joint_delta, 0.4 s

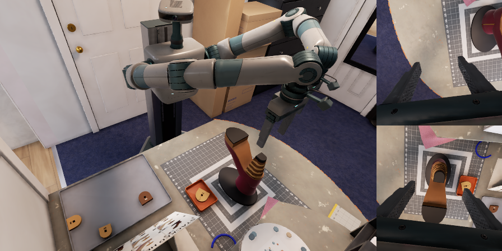R joints 118 -1 -99 42 -65 105 -138, 707 8 404, 0 0 -100, 5 -100 0, 100. L joints 133 32 -125 86 -54 86 -137, 633 246 350, 0 0 -100, 4 -100 0, 79. Torso joints 570. Base. Camera 952 -505 909, -59 40 -70, 53 85 4

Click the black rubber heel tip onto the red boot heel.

done
